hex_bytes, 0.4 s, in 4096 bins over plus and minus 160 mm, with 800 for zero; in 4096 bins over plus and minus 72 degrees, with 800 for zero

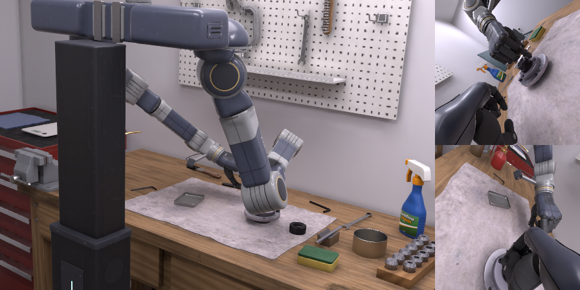R 143 608 1626, 0 100 -1, -54 1 84, 0, tips 21 44 80, 17 48 124, 6 43 74, -10 40 66, -22 39 60. L 126 621 1788, 51 86 -1, -67 41 62, 8, tips 17 -31 106, 18 -64 107, 7 -44 74, -10 -40 66, -21 -39 59. Base. Camera 677, 1 26 97, 100 -4 0

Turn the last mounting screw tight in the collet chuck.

7D482B7FF8087EC268FFF8008008008008008008008008008008008008008008007FD7FB806800800800E98800800800800800800800800800800800800800800800800800800
